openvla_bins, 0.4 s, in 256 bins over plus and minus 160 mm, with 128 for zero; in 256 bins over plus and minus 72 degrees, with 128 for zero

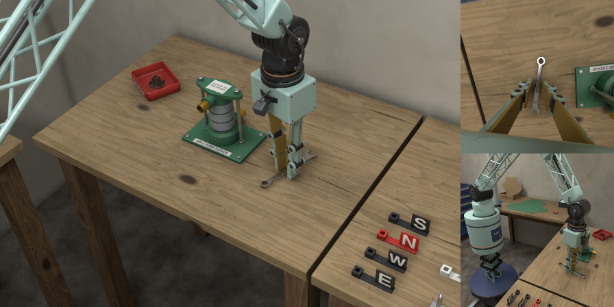R 130 23 1429, 10 76 64, -63 -45 63, 30. Camera 997, -8 -75 -66

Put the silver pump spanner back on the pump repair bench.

122 97 96 129 128 128 69
